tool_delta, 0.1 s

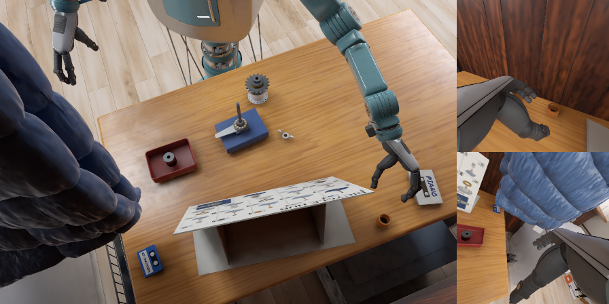R -455 691 642, 0 100 0, -38 0 -92, 96, tips 15 -12 123, 21 106 124, 4 106 125. L 325 926 348, -33 72 -61, -88 -1 47, 62, tips 15 -8 124, 24 -85 125, 7 -85 125. Base. Camera 988, -9 88 46, 99 11 0

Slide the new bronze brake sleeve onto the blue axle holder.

R500500500 L495487516504503497499t500499500i500500500m500499500 B500500500
